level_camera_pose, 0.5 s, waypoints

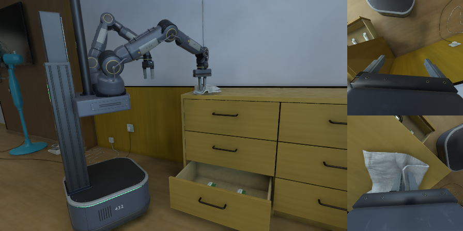R 184 145 1336, 0 100 0, -97 0 -24, 17. L -195 70 1575, 0 100 0, -56 0 83, 110. Camera 921, -1 24 97, 100 5 0
R546536584500600500403500476017 L451517644500600500444500583110

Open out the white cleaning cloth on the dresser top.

R546535584500600500403500476017
